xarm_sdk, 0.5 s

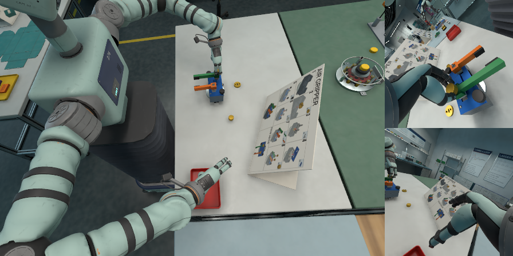R 387 -307 1087, 14 50 -85, 88 32 34, 81, tips 13 -10 103, 18 89 104, 3 90 105. L 441 202 985, 0 0 -100, -20 98 0, 16, tips 6 -26 103, 19 -54 105, 3 -56 105. Base. Camera 386 -480 1714, -9 46 -88, 99 -3 -12
right.set_servo_cartesian([386.8, -306.7, 1086.5, 158.2, -23.5, 119.2])
right.set_gripper_position(850)
right.move_thumb(12.6, -10.3, 103.3)
right.move_index(17.8, 89.0, 104.3)
right.move_middle(3.4, 89.6, 105.3)
left.set_servo_cartesian([441.3, 202.1, 985.4, -180.0, -0.3, -168.4])
left.set_gripper_position(171)
left.move_thumb(6.4, -26.1, 103.1)
left.move_index(19.1, -53.8, 104.5)
left.move_middle(3.3, -56.1, 104.6)
base.move(0.0, 0.0, 0.0)

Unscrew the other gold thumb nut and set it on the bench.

right.set_servo_cartesian([387.4, -306.7, 1086.3, 158.2, -23.5, 119.2])
left.set_servo_cartesian([442.7, 202.2, 985.7, -180.0, -0.2, -168.2])
left.set_gripper_position(203)
left.move_thumb(7.2, -23.9, 102.9)
left.move_index(19.1, -55.6, 104.2)
left.move_middle(2.9, -57.9, 104.4)
base.move(0.1, 0.1, 0.0)
